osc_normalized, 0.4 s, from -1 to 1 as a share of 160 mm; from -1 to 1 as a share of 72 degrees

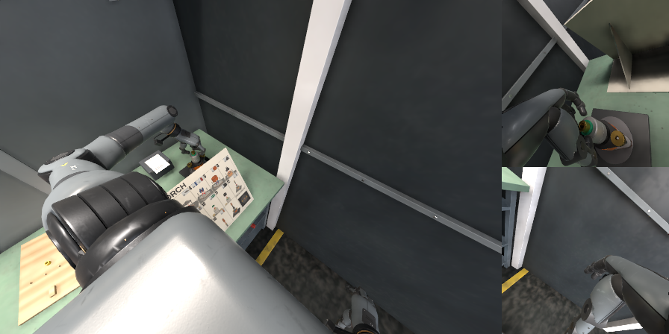R 291 -199 834, 1 1 -100, 100 0 1, 96, tips 17 -13 122, 29 106 123, 6 107 125, -18 107 121. L 362 627 938, -2 8 -100, -72 69 7, 22, tips 17 -20 108, 26 -73 109, 6 -44 75, -13 -40 66. Base. Head 40 52. Camera 108 49 1544, 48 40 -78, 64 -77 0

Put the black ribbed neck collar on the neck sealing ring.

[0.000, 0.000, 0.000, 0.000, 0.000, 0.000, -1.00, 0.000, 0.000, 0.000, 0.000, 0.000, 0.000, 0.000, 0.000, 0.000, 0.000, 0.000, 0.000, 0.001, 0.001, 0.066, 0.000, 0.000, 0.000, 0.55, 0.000, 0.000, 0.000, 0.000, 0.000, 0.000, 0.000, 0.000, 0.000, 0.000, 0.000, 0.000, 0.000, 0.000, 0.000, 0.000, 0.000]
